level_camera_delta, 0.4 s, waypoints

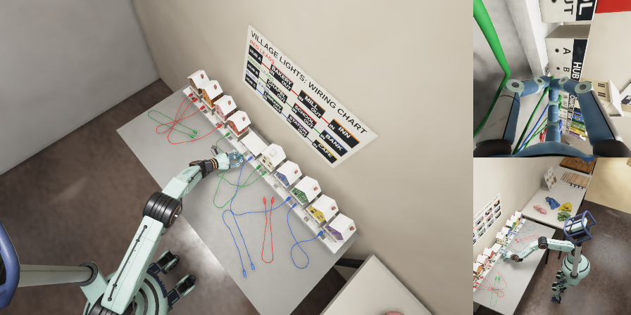R 77 1188 456, 82 37 43, 52 -80 -30, 3, tips 0 -12 145, 2 2 141, -10 9 145. Base. Camera 1247, 5 93 35, 100 -5 0

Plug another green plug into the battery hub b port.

R504501504500500500497t500512494i492495494m516488490 B500500500
